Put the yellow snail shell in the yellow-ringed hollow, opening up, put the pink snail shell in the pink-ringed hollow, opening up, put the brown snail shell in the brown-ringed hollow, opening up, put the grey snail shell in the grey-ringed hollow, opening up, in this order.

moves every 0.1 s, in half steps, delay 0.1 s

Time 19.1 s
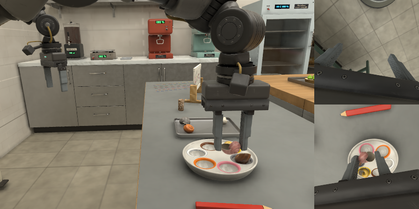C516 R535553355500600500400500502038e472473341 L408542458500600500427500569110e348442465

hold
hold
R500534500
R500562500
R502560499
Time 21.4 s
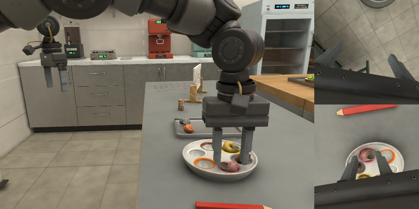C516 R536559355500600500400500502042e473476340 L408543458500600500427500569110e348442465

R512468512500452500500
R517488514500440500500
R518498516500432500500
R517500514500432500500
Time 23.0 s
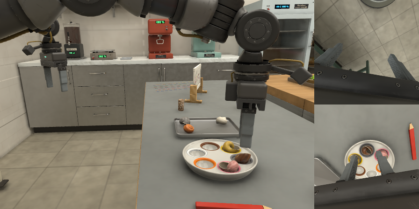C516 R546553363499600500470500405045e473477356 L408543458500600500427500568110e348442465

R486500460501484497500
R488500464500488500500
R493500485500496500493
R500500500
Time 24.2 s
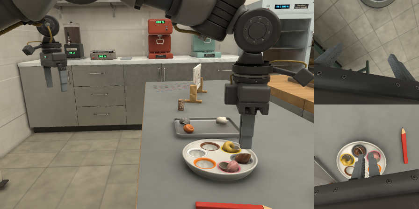C516 R544553358500600500477500403004e472473351 L408543459500600500427500569110e348442465

R500502500500500500497
R500516500
R500530500
R500536500
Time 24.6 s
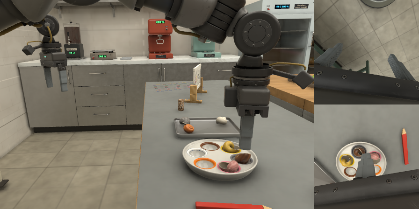C516 R544555358500600500477500403000e472474351 L408542459500600500427500569110e348442465

R500530500
R500522500
R498520501
R501514502
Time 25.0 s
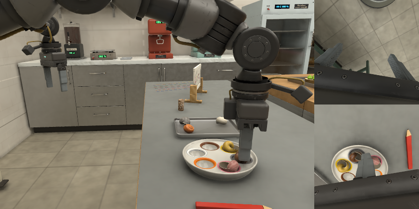C516 R544561358500600500477500403000e473477350 L408542458500600500427500569110e348442465

R499510503
hold
R498498501
R500484500
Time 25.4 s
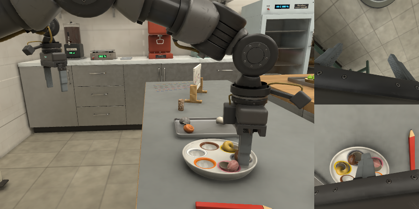C516 R544563358500600500477500403000e474478350 L408543459500600500427500568110e348442465

R500468500500500500540
R500454500500500500540
R500450500500500500540
R497466499500500500540
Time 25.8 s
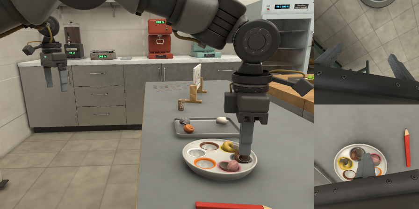C516 R544556358500600500477500403005e473475351 L408542458500600500427500568110e348442465

R500486500498500501538
hold
hold
hold
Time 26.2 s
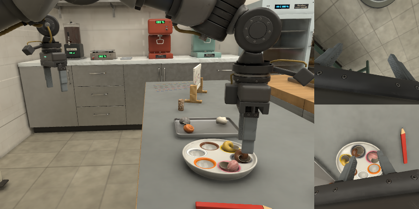C516 R544553358500600500477500403050e472474352 L408543458500600500427500569110e348442465

hold
hold
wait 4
R497500499
hold
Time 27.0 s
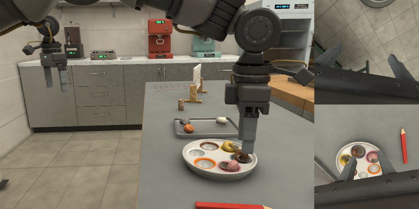C516 R544553358500600500477500403050e472474352 L408542458500600500427500569110e348442465

hold
hold
R505506511502506499497
R508514523502512499496
R512522530500518500500
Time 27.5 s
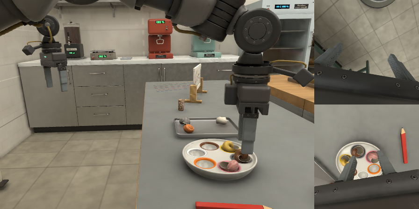C516 R544553358500600500476500403050e472474352 L408542458500600500427500569110e348442465

R512526530500518500497
R507532521
R502536508500504500500
R500530500
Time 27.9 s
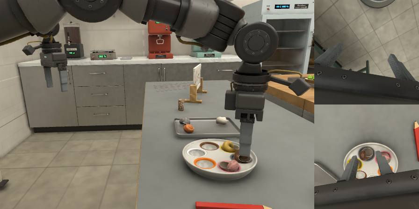C516 R546559364500600500465500406043e474480356 L408543459500600500427500568110e348442465

R499520498
hold
R498502501
R500500500500500500497
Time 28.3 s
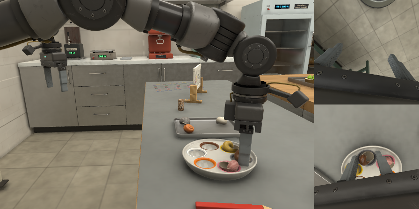C516 R546564364500600500465500406043e475482355 L408542458500600500427500569110e348442465

R500500500
hold
R500500500500500500497
hold
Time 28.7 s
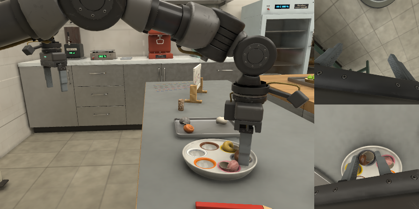C516 R546564364500600500465500406040e475483356 L408542458500600500427500568110e348442465

R500500500500500500497
hold
hold
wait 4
R500478500
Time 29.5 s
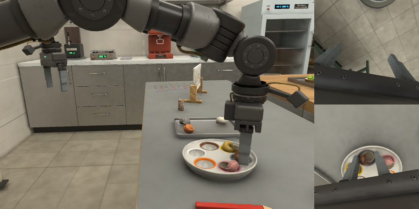C516 R546564364500600500465500406036e475483356 L408542458500600500427500568110e348442465

R498458501500502500500
R490444511500512500500
R479448521500524500500
R469464534500536500500
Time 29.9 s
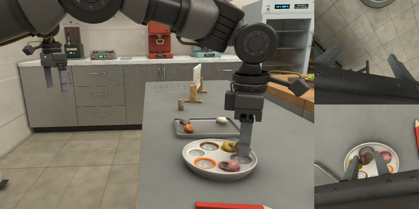C516 R546558364500600500464500407036e474479356 L408543458500600500427500569110e348442465

R462484542500546500500
R457498546500550500500
R457502544500552500500
R461504540500546500500e497492495
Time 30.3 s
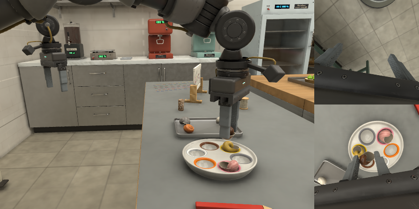C516 R538552372500600500436501423036e471471356 L408543459500600500427500568110e348442465

R469504532500538500500
R482504519499522503500
hold
hold
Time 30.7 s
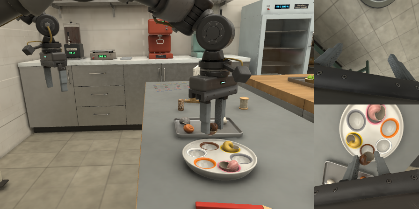C516 R532553379500600500418500443036e470470355 L408542458500600500427500569110e348442465

hold
hold
R500534500
R500564500
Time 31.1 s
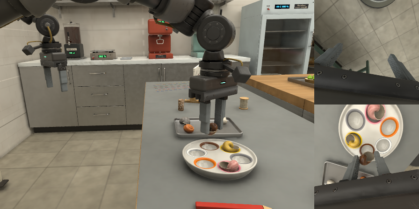C516 R532553379500600500418500443036e470470356 L408542458500600500427500569110e348442465

R502560499
R502530499
hold
R498500501501500497504
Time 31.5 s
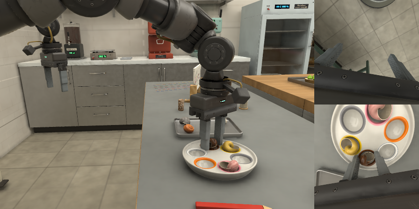C516 R532564379499600500418499443036e472475355 L408543458500600500427500569110e348442465

hold
hold
hold
hold
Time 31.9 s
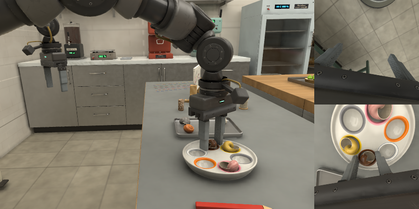C516 R532564379500600500418500443040e473475354 L408543458500600500427500569110e348442465

hold
hold
R500478500
R497458497500500500493
R483448486500496500500
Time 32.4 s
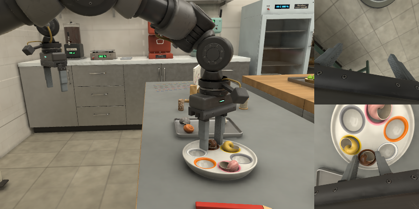C516 R532563379500600500418500443040e472475354 L408543458500600500427500568110e348442465

R469452475500492500500
R477470478
R489488490500498500493
hold
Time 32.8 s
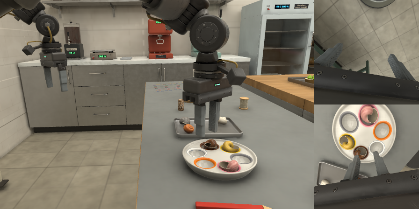C516 R528553375501600501420501440033e469467349 L408542458500600500427500569110e348442465

R501502502498500501493
hold
R499498498500500500493
hold
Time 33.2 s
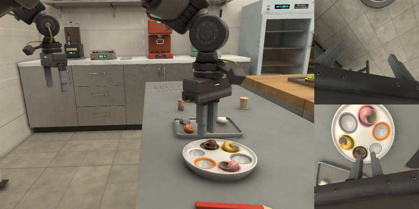C516 R528553375500600500420500440019e469467349 L408543459500600500427500568110e348442465

R500500500500500500496
hold
R499500503500500500497
hold
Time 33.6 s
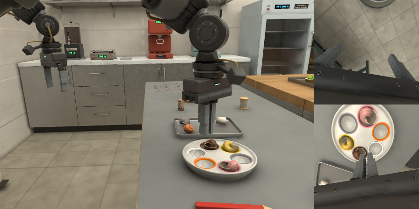C516 R528553375500600500420500440006e469467349 L408543458500600500427500569110e348442465

R500504500
R499526498
R500548500
R500546500
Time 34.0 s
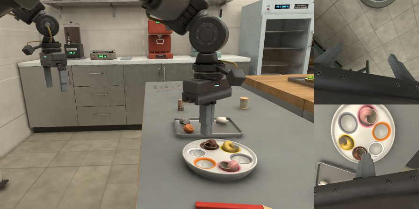C516 R528555375501600500420500440000e469468349 L408542458500600500427500569110e348442465

R500528500
R500514500
R498506501
hold
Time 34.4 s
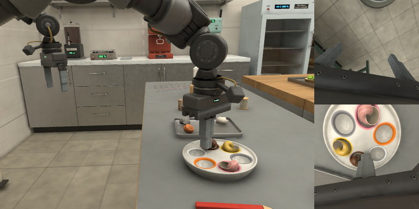C516 R528562375500600500420500440000e471471348 L408543458500600500427500569110e348442465

R500502500
hold
R500498500
R498484501
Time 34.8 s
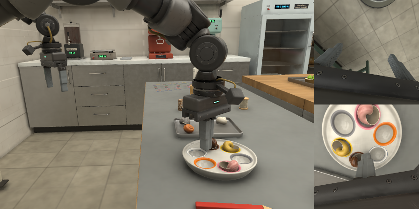C516 R528563375500600500420500440000e471472348 L408543458500600500427500568110e348442465

R498470501500500500540
R498454501500500500540
R499450498500500500540
R500466500500500500540
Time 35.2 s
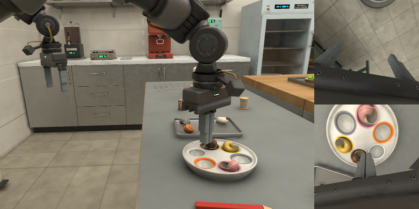C516 R528558375500600500420500440008e470469348 L408543458500600500427500568110e348442465

R500486500500500500528
hold
hold
hold
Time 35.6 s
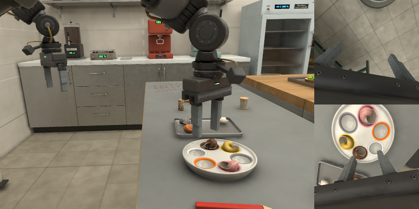C516 R528553375501600500420501440050e469467349 L408543459500600500427500568110e348442465

hold
hold
R498496519503488492494
R495494537505474482500
R494488558506458471500
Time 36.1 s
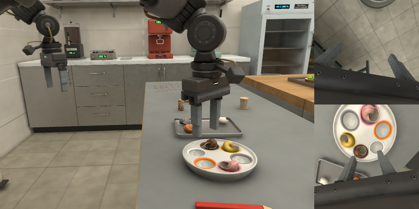C516 R528553378504600502424504436049e468466348 L408543458500600500427500569110e348442465

R492484574507448462500
R492484583504444456500e489484472
R490488584500444453500e499500474
R493494580498446453500e503506488
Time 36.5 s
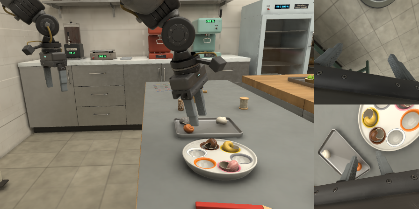C516 R526550392529595510455523414044e465461343 L408542459500600500427500568110e348442465

R492496583493446451500e504508505
R492498583490448450500e513520514
R490500584486450447500e515524528
R494504582482454447500e516526543
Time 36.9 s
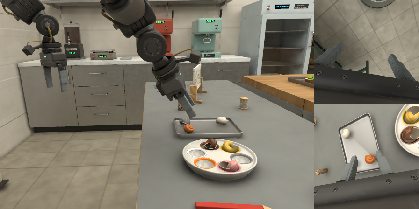C516 R525549409554582521499525403044e467463343 L408542459500600500427500569110e348442465

R493506580479458446500e514528559
R494506573480466452500e515532557
R494506558483474459500e510528550
R495504533490484474500e504516533
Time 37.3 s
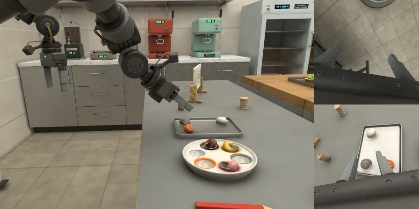C516 R523551425573562528532505405044e470469354 L408542459500600500427500568110e348442465

R497502512e501506513
hold
hold
hold
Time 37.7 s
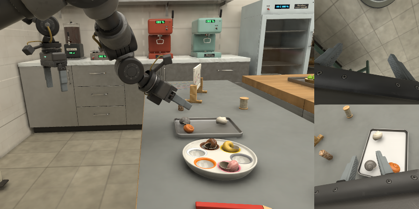C516 R523551428576557530537500407044e470471358 L408542458500600500427500569110e348442465

hold
R500522500500502500500
R499548498500504500500
R499564498
R500558500
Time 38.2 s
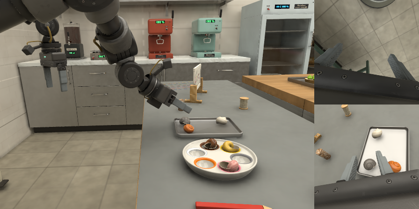C516 R523556428577557529536500407044e471474360 L408542458500600500427500568110e348442465

R500542500
R500524500
R498508501
hold
